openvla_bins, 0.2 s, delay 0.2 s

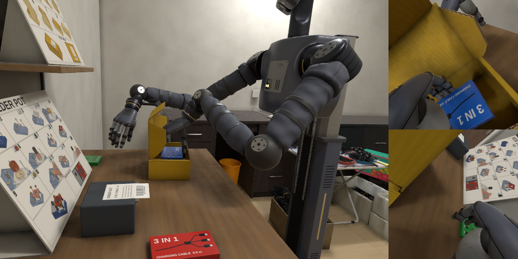R -284 49 1032, -24 95 21, -9 19 -98, 90, tips 15 -5 125, 21 97 127, 4 102 126, -12 101 121, -28 100 105. L -85 77 934, -5 97 22, 99 3 10, 71, tips 14 -2 125, 21 -87 126, 4 -88 125, -12 -88 122, -28 -84 109. Base. Camera 1133, 5 -97 -22

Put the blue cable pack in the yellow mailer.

111 133 112 128 118 152 217 128 133 129 128 127 129 128 127 128 128 128 128 128 128 128 127 140 130 128 128 128 148 128 128 128 128 128 128 128 128 128 128 128 128 128 128 128 128 128 128
